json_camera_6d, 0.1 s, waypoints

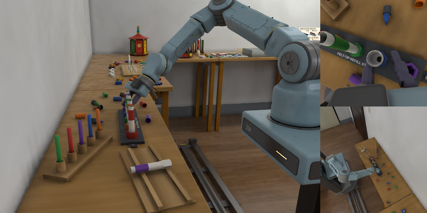R -110 -4 1012, -54 81 -22, -65 -23 73, 31. Base. Camera 361, 0 -95 -30
{"arm": {"position": [-0.110, -0.004, 1.012], "rotation": [-0.537, -0.536, -0.651, -0.648, -0.232, 0.725], "gripper": 0.031}, "base": [0.000, 0.000, 0.000]}

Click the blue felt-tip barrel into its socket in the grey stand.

{"arm": {"position": [-0.095, -0.025, 1.012], "rotation": [-0.544, -0.536, -0.646, -0.642, -0.230, 0.732], "gripper": 0.031}, "base": [0.000, 0.000, 0.000]}
